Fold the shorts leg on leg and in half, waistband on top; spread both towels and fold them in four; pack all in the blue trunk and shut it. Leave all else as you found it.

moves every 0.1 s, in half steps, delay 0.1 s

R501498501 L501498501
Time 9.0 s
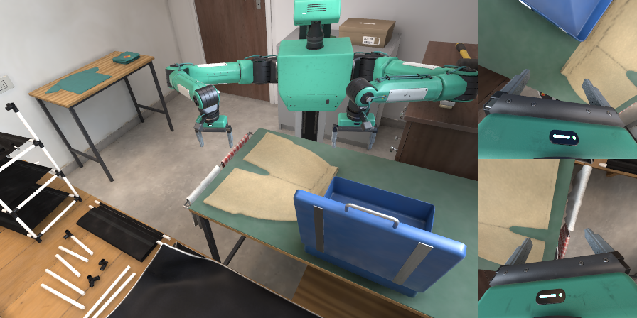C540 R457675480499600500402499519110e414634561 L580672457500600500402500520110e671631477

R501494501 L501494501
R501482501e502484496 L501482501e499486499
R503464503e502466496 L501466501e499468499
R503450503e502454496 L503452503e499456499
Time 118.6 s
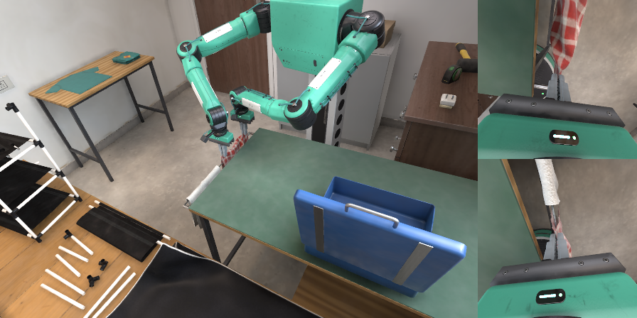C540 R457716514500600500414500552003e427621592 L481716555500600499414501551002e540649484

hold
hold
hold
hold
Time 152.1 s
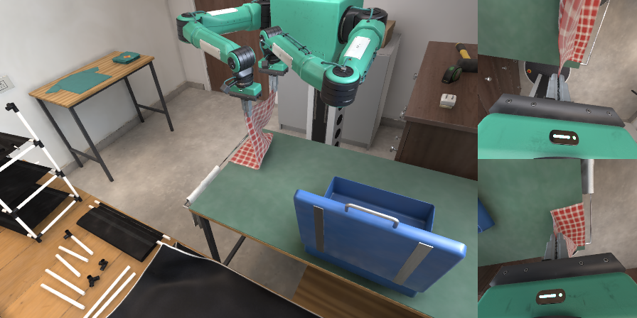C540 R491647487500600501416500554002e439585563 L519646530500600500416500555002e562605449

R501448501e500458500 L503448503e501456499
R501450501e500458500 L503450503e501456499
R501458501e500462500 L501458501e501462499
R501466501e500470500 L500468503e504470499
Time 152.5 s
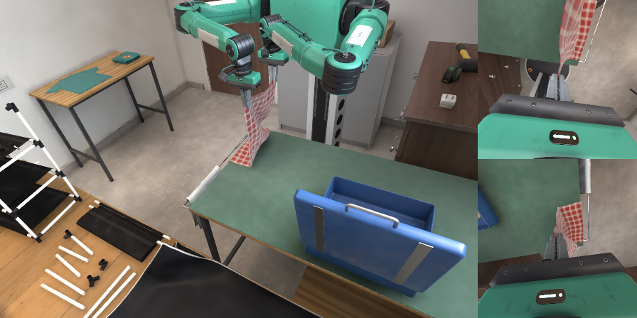C540 R491636487500600501416500555002e439575563 L519636530500600500416500555002e562595449

R501460501e500466500 L500462503e504466499
R501456501e500460500 L501456501e504458499
R501454504e500458500 L501454501e503458497
R503462503e500464500 L501462501e504466499
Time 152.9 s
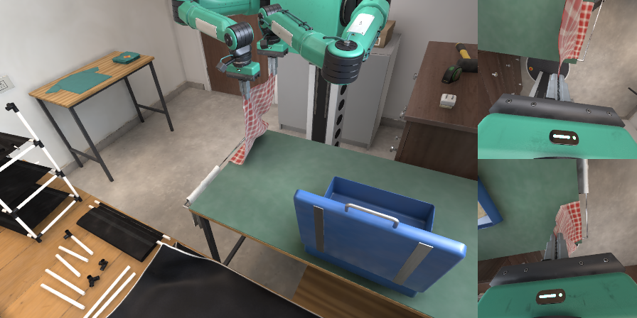C540 R491628487500600501416500555002e439567563 L519628530500600500416500555002e562587449

R501458501e500462500 L501458501e504462499
R501454501e501460499 L501454501e504458499
R501456501e500460500 L501456501e503460497
R501462501e500466500 L503464503e501466499
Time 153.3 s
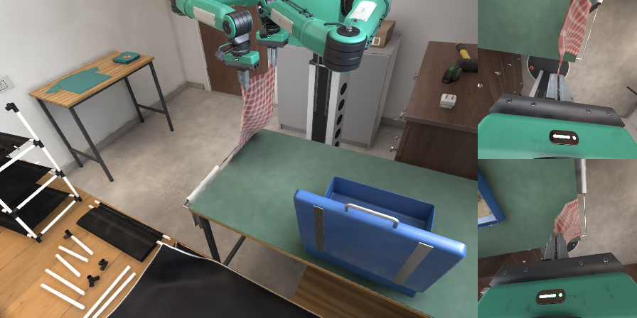C540 R491619487500600501416500555002e439558563 L519618530500600500416500555002e562578449

R501468501e500472500 L503468503e503472500
R501464501e499468499 L500464503e504468499
R501458501e500462500 L500458503e504460499
R503454503e500458500 L501456501e504456499
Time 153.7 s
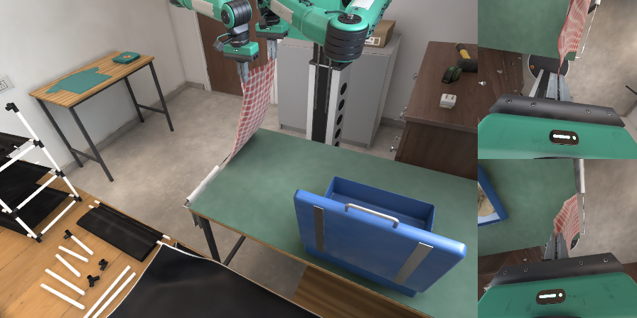C540 R491612487500600501416500555002e439551563 L519611530500600500416500555002e562571449

R503456503e500460500 L503456503e504460499
R501458501e500460500 L503460503e504462499
R501464501e500464500 L501466501e504464499
R501476501e500476500 L501476501e504476499
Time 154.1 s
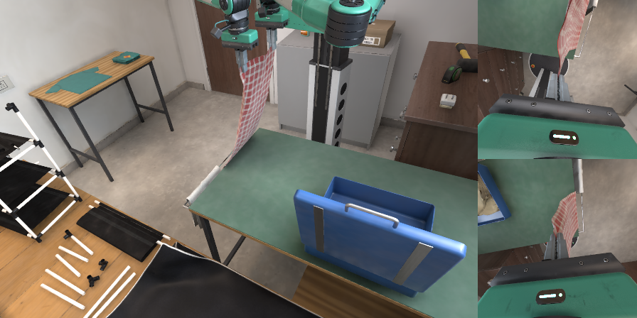C540 R491602487500600501416500555002e439541563 L519602530500600500416500555002e562561449

Re500492500 Le504490499
hold
hold
L501496501
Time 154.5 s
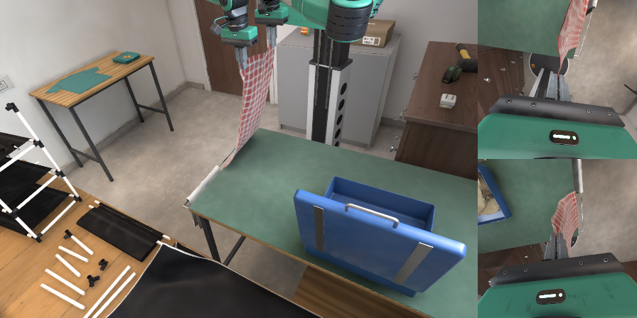C540 R491601487500600501416500555002e439538563 L519600530500600500416500555002e562558449

R501496504
hold
hold
hold
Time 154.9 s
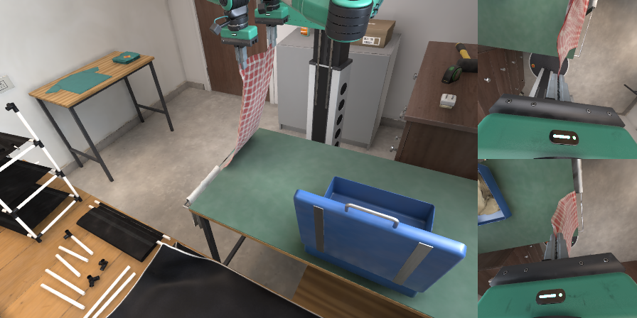C540 R491601487500600501416500554002e439538563 L519600530500600500416500555002e562558449

hold
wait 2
B500500502
B501502512
B503505530
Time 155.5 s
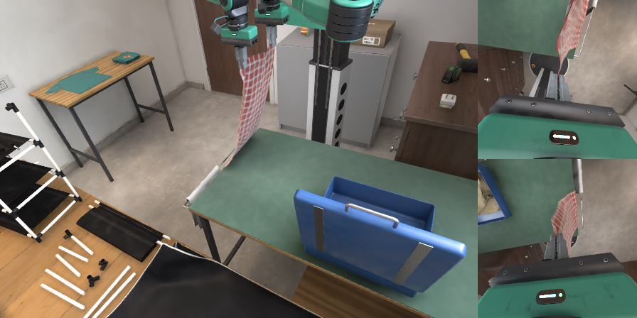C540 R491601486500600501416500554002e439538563 L519600530500600500416500554002e562558449

R506498497 L504498499 B505508546
B506510555
B506510555
B505508546
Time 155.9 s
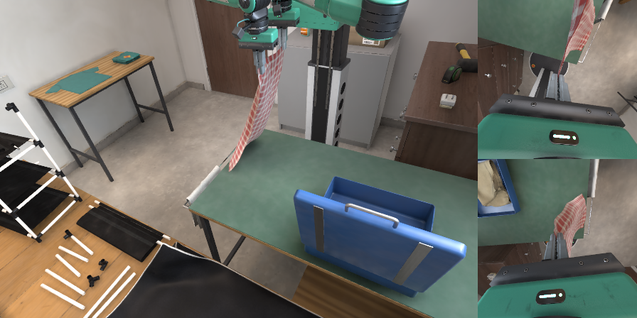C540 R508601471500600501409500542002e445538543 L530600518500600500409500542002e581558444

B503505529
hold
hold
R494498505499500499500
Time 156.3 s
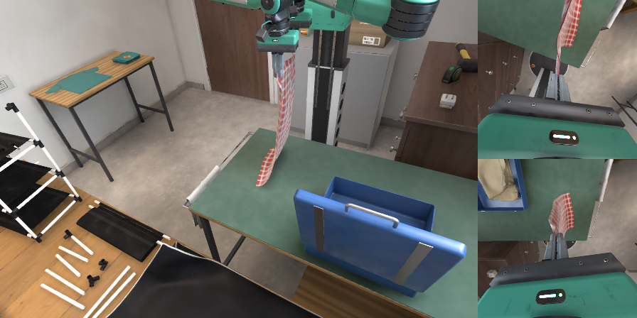C540 R518600465500600501407499535002e451537529 L536600513499600500407499536002e595558443

hold
hold
R506498500
hold
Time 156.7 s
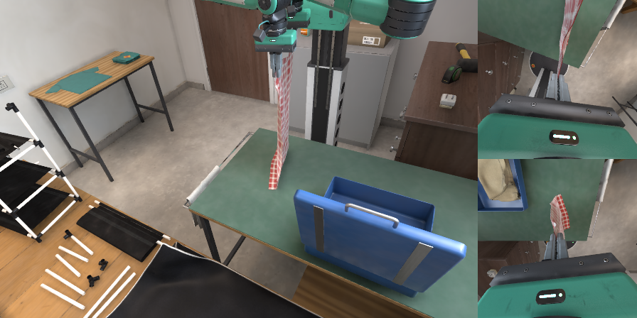C540 R517601465500600501407500536002e451538529 L536600513500600500407500536002e595558443

hold
hold
hold
hold
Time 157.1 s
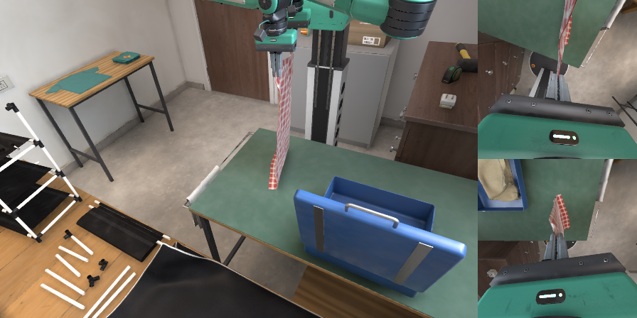C540 R517600465500600500407500536002e451538529 L536600513500600500407500536002e595558443

hold
hold
hold
hold
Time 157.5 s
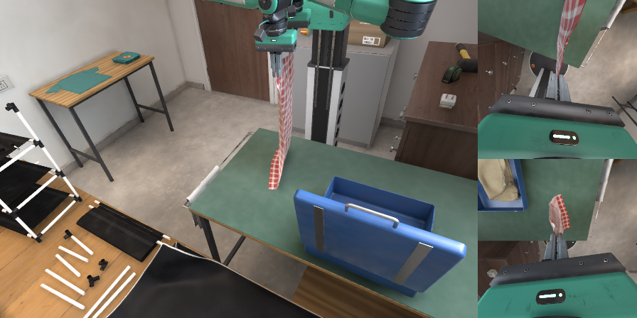C540 R517601465500600501407500536002e450538529 L536600513500600500407500536002e595558443

hold
hold
R500494503500502500500 L501494501500502500500
R497490503500504500500 L503490500500504500500
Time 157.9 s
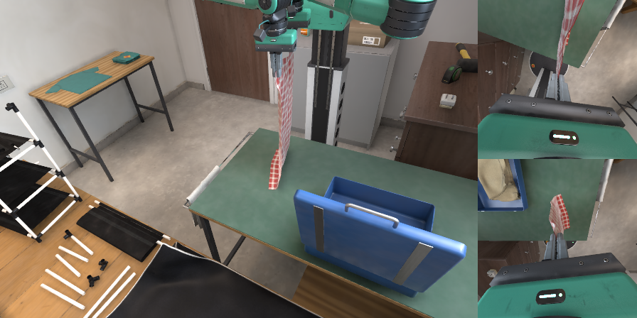C540 R517600465500600501407500536002e450538529 L536600513500600500407500536002e595558443

R493486504500506500500 L503486500500504500500
R490482504500506500500 L504484499500506500500
R490478504500508500500 L503480497500508500500
R487476504500510500500 L503476494500510500500
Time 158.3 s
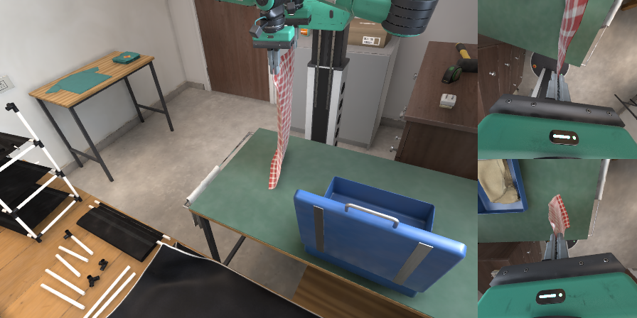C540 R515598465501600501408500540002e450536530 L536597513500600500408500540002e595556442

R483472502499512501500 L503472492500512500500
R482468501499514501500 L503468492500514500500e513462494
R479468500500514500500e497494503 L502468490500514500500e517446495
R475468499500516500500e492486510 L501466486500516500500e521458497
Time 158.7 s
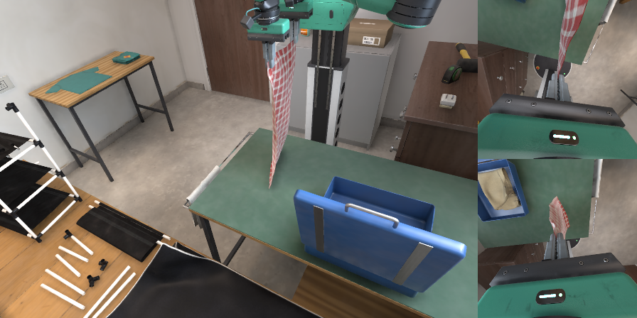C540 R512592465500600500413500549002e448534532 L537591510500600500413500549002e597551442

R473470497500518500500 L499470482500516500500
R475472496500518500500 L500472479500518500500
R475476496500516500500 L500476476500518500500
R473482494500516500500 L500482476499518499500
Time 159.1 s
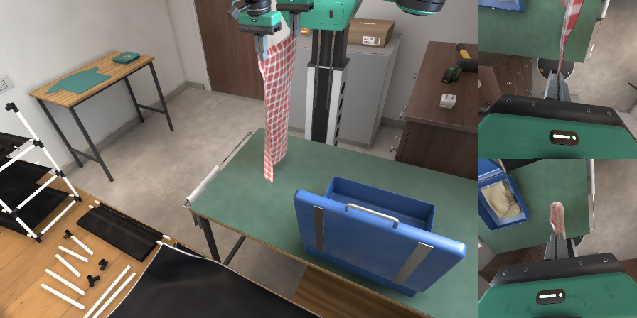C540 R506586464500600500419500559002e446530535 L536585506500600501419500559002e601545441

R472486496499520501500 L498488474497518500500
R469490496497522500500 L499490472496520498500e517482498
R468492494496522498500 L496492466496522498500e523468498
R466494493494524497500 L495494462494524500500e521476500
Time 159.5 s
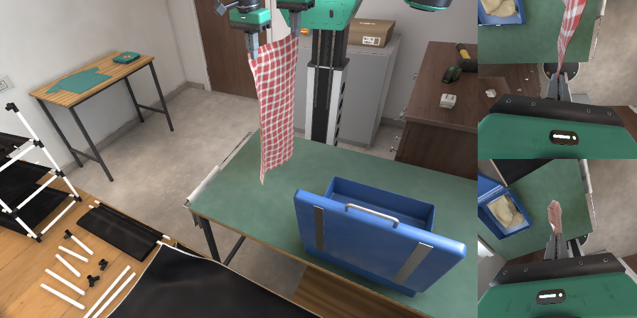C540 R499583462501600499429501570002e444529537 L536583499501600498429502570002e604542440

R462494488493524498500 L494496457493524498500e517492498
R461494484493524498500 L490494450494524497500
R461496484496524498500 L487494447494524497500
R461496481494526497500 L486496443494524497500
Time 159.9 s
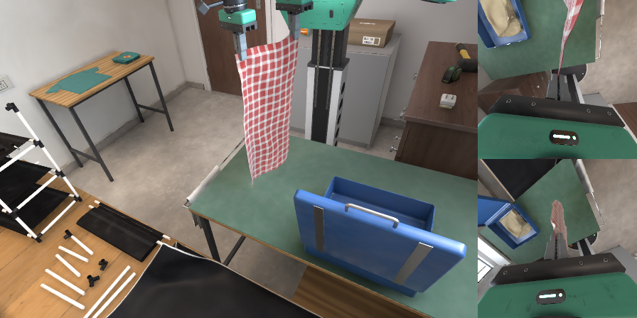C540 R491583459502600494442506582002e441529541 L533582489502600495442506582002e608539440

R460494480493526498500 L484496441493524498500e513476502
R459494478493524498500 L483496440493524498500e515466502
R459494478494524497500 L479494438493524498500e511480501
R461496478494524497500 L478496437493524498500
